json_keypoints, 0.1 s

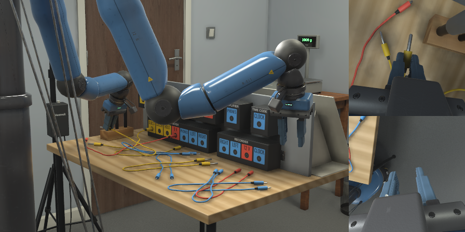R 463 -459 212, 23 12 -97, 48 -88 0, 34. L 442 513 78, -11 41 -91, 97 25 0, 14. Base. Camera -463 -1266 500, 56 81 -19, 82 -57 0
{"right": {"points": [436.1, -473.2, 327.7, 450.5, -435.1, 211.7, 476.2, -482.5, 211.8]}, "left": {"points": [455.2, 463.4, 186.4, 458.5, 517.0, 77.7, 426.1, 508.5, 77.7]}, "base": [0.0, 0.0, 0.000]}

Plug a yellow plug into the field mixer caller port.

{"right": {"points": [436.3, -472.8, 327.7, 450.8, -434.8, 211.6, 476.4, -482.2, 211.8]}, "left": {"points": [458.3, 457.5, 192.1, 463.2, 509.2, 83.4, 443.3, 507.2, 83.4]}, "base": [0.1, 0.0, 0.000]}
